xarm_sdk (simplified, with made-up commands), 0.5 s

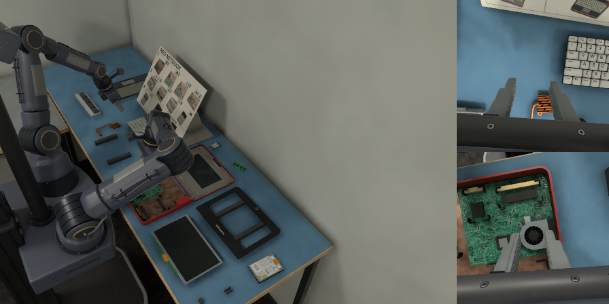R 359 28 55, -38 3 -93, 8 100 0, 32. L 426 413 83, 31 1 -95, 4 -100 0, 44. Base. Camera -8 -1016 1160, 44 58 -68, 83 -56 5
right.set_servo_cartesian([358.6, 28.4, 54.8, 180.0, -22.1, 175.6])
right.set_gripper_position(245)
left.set_servo_cartesian([426.3, 413.4, 83.1, 179.9, -18.4, 2.3])
left.set_gripper_position(338)
base.move(0.0, 0.0, 0.0)

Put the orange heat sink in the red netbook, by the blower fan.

right.set_servo_cartesian([401.4, 10.4, 77.0, 177.7, -17.6, 155.3])
right.set_gripper_position(624)
left.set_servo_cartesian([388.7, 385.3, 62.5, 179.7, -17.4, 2.9])
